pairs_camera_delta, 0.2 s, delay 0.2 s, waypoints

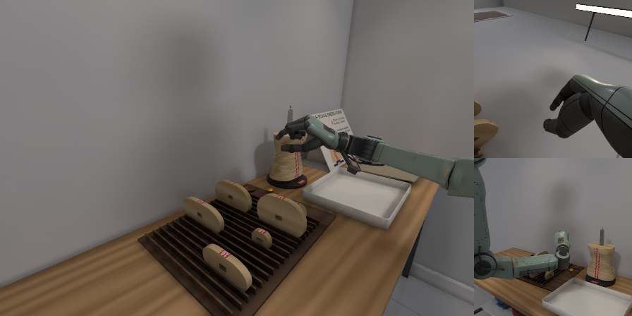R 152 -53 717, -84 26 48, -47 -79 -39, 12, tips 19 34 149, 20 78 150, 8 52 89, -13 48 79. Camera 416, -2 -95 -31

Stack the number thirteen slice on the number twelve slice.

position x=-31 y=+23 z=-39 rotation rx=+2.2 ry=-10.5 rz=-14.9 grip=-1 thumb thumb_x=+0 thumb_y=+0 thumb_z=+0 index index_x=+0 index_y=+0 index_z=+0 middle middle_x=+0 middle_y=-1 middle_z=-1 ring ring_x=+0 ring_y=+0 ring_z=+0
